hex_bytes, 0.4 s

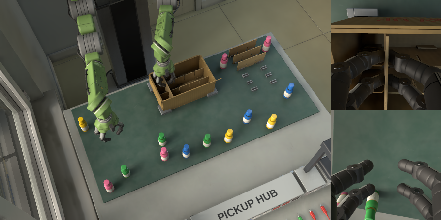R -299 1491 685, 0 100 0, 78 0 62, 31, tips 19 -23 146, 18 23 147, -18 23 146, -18 -24 147. L -73 1547 972, -1 100 -5, 93 2 37, 0, tips 19 6 146, 18 -6 144, -18 -6 145, -18 7 146. Base. Camera 1647, -4 88 47, 100 4 0

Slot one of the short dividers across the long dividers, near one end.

800800800800800800C0D80080080080080080080080080080080080081A80085A7F97D1801FFF800800800800800800800800800800800800800800800
